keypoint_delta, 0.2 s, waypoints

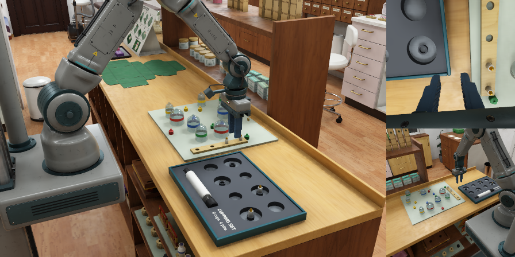R 121 550 1097, 0 100 0, -37 0 93, 28. Base. Camera 649, -1 44 90, 100 2 0

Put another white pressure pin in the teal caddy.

R489500550499500500499500500 B500500500
